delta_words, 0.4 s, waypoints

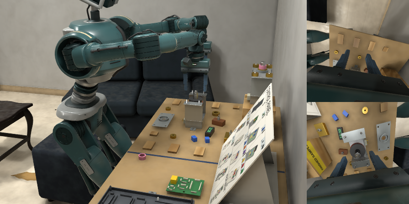R 162 479 1368, 1 100 0, -96 1 29, 68. L 204 459 1610, -1 100 1, 96 1 -29, 49. Base. Camera 649, -1 37 93, 100 3 0

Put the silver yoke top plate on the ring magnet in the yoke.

R left 68 up 13 away 21 open 19 L right 0
